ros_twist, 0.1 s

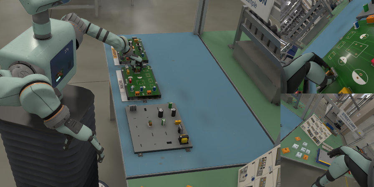R 364 -434 423, 0 0 -100, 100 0 0, 81, tips 13 -10 103, 18 89 104, 3 90 105. L 234 579 33, 3 -2 -100, -91 -42 -2, 11, tips 13 -22 104, 13 -54 105, 6 -37 55. Base. Camera 635 -942 1040, -19 78 -60, 96 27 4

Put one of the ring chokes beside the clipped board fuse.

right_twist: {linear: {x: 0.000, y: 0.000, z: 0.000}, angular: {x: 0.00, y: 0.00, z: 0.00}}
right_gripper: {position: 0.081}
right_thumb: {thumb_x: 0.000, thumb_y: 0.000, thumb_z: 0.000}
right_index: {index_x: 0.000, index_y: 0.000, index_z: 0.000}
right_middle: {middle_x: 0.000, middle_y: 0.000, middle_z: 0.000}
left_twist: {linear: {x: 0.000, y: 0.000, z: 0.000}, angular: {x: 0.00, y: 0.00, z: 0.00}}
left_gripper: {position: 0.020}
left_thumb: {thumb_x: 0.000, thumb_y: 0.018, thumb_z: 0.000}
left_index: {index_x: 0.000, index_y: -0.029, index_z: 0.000}
left_middle: {middle_x: 0.000, middle_y: 0.000, middle_z: 0.020}
cmd_vel: {linear: {x: 0.000, y: 0.000}, angular: {z: 0.00}}
